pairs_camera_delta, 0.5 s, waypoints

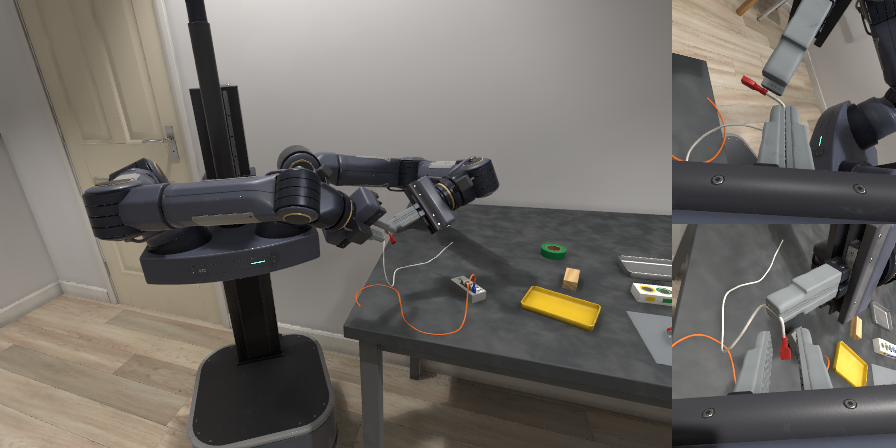R 94 15 712, 68 26 69, 67 -60 -44, 20. L 112 6 748, -87 47 -14, -49 -85 22, 0. Camera 445, -6 -92 -38

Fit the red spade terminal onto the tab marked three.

R: position x=+5 y=+2 z=+5 rotation rx=+0.0 ry=+0.0 rz=+0.1 | L: position x=+0 y=+0 z=+0
